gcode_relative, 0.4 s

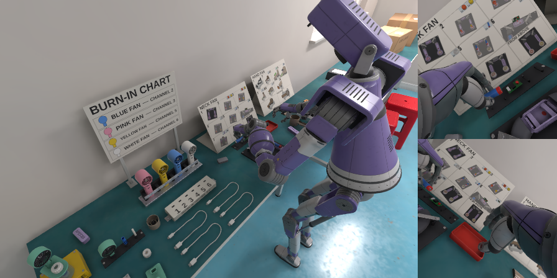R 399 -178 111, 39 2 -92, 91 15 38, 42, tips 15 18 125, 24 75 125, 6 75 125, -10 40 67. L 486 87 60, 13 -3 -99, -98 13 -13, 12, tips 15 -33 125, 24 -60 126, 6 -61 125, -10 -41 59. Base. Camera -98 878 899, 56 -51 -65, -70 -71 -5

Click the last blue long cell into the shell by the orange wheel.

T1 G91 G1 X0.0 Y0.0 Z0.0 A0.0 B0.0 C0.0 S42.1
T2 G91 G1 X-26.9 Y1.2 Z10.2 A1.7 B-10.0 C-13.2 S0.3
T2 M100 (ring) 0.0 -0.8 -1.6
